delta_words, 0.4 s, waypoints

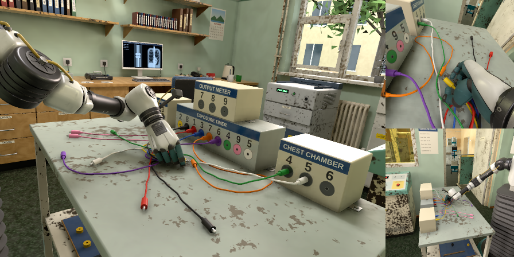R -12 311 715, 41 90 15, 34 1 -94, 13, tips 17 27 107, 18 66 108, 6 43 74, -10 40 66, -21 40 59. Base. Camera 1109, 2 27 96, 100 -8 0

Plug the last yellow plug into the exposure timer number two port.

R right 0 tipaway 0 close 7t500505500i500495500m500500500r500500499l500500500 B500500500
